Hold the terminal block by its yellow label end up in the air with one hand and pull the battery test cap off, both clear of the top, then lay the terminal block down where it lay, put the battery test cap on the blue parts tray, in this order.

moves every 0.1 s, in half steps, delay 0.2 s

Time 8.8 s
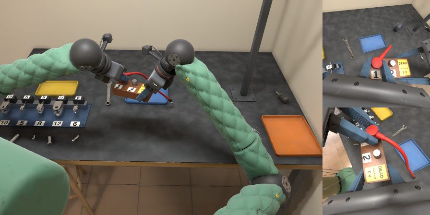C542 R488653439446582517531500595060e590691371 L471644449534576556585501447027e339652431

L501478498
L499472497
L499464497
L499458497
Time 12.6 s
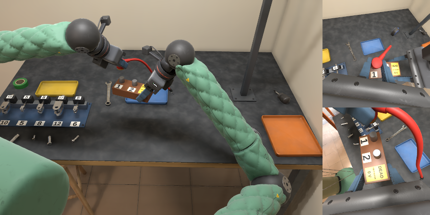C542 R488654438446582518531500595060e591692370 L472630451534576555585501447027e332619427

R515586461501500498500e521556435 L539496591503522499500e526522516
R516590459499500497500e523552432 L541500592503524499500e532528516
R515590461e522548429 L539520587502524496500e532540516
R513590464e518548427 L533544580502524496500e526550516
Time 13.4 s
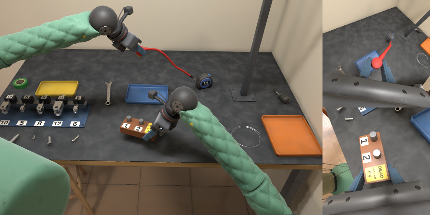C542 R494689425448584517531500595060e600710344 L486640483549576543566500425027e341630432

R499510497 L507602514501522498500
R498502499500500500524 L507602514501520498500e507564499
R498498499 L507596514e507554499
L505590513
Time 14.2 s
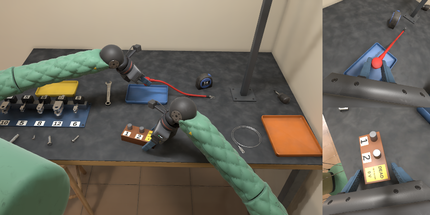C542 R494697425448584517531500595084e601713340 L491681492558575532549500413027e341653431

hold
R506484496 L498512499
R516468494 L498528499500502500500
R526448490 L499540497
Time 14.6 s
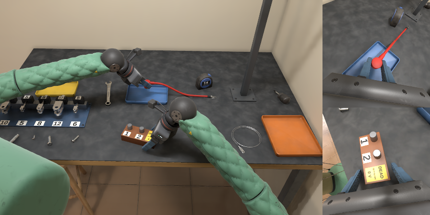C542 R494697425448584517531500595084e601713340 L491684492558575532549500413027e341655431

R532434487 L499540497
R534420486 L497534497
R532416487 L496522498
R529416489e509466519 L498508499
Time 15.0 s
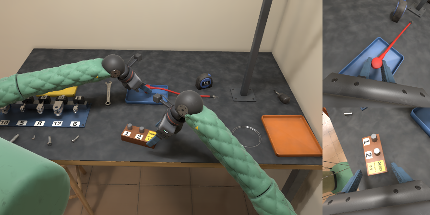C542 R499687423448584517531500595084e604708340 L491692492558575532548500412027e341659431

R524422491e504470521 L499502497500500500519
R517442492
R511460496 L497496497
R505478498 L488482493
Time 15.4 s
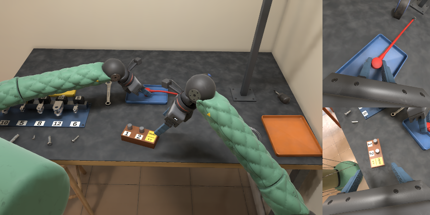C542 R505671421448584517531500595084e607699343 L491695492558575532548500412027e341661430

L475462487
L463438480
L456420475e468464493
R497496497 L456410476e468456493
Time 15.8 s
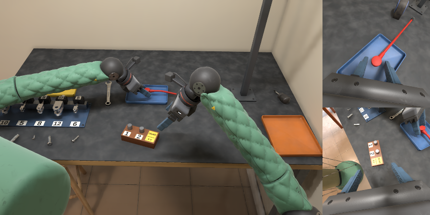C542 R507666421448584517531500595084e608697345 L488692491558575532548500412046e339659429

L460408476
L471426481
L481450489
L492476494
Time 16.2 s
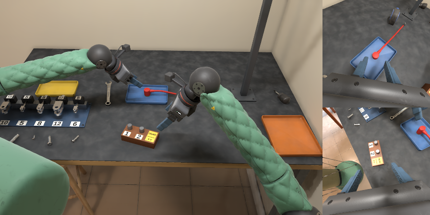C542 R507666420448584517531500595084e608697344 L480675486558575532548500412046e330650427

hold
L499496497
hold
hold
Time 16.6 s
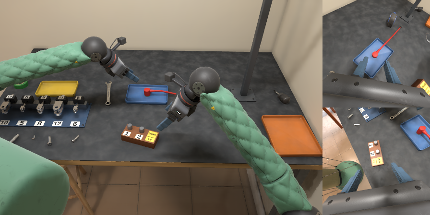C542 R507666421448584517531500595084e608697345 L478668485558575532548500412046e328648427

hold
hold
hold
hold
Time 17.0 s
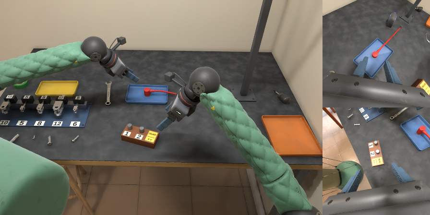C542 R507666420448584517531500595084e608697345 L477668485558575532548500412046e328648427

hold
hold
hold
hold
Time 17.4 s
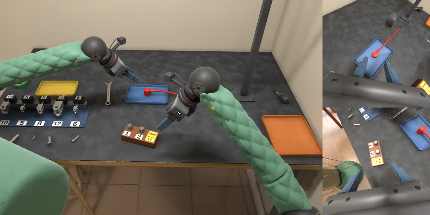C542 R507666420448584517531500595084e608697345 L477668485558575532548500412046e328648427

done
